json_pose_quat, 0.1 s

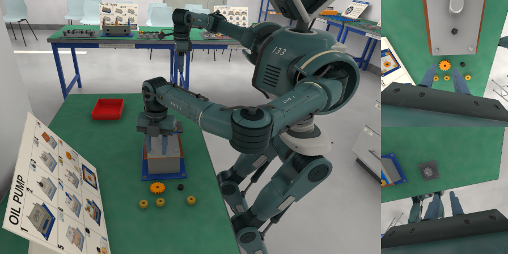R 392 -277 260, 0 0 -100, 0 -100 0, 26. L 515 152 138, 1 -1 -100, -96 27 -1, 40. Base. Camera 526 830 638, -15 -84 -52, -99 14 4
{"right": {"position": [0.392, -0.277, 0.260], "rotation": [0.001, 1.000, 0.000, -0.002], "gripper": 0.026}, "left": {"position": [0.515, 0.152, 0.138], "rotation": [0.003, -0.605, 0.796, -0.007], "gripper": 0.040}, "base": [0.000, 0.000, 0.000]}

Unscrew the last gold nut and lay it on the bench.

{"left": {"position": [0.499, 0.114, 0.156], "rotation": [0.001, -0.406, 0.914, -0.003]}}
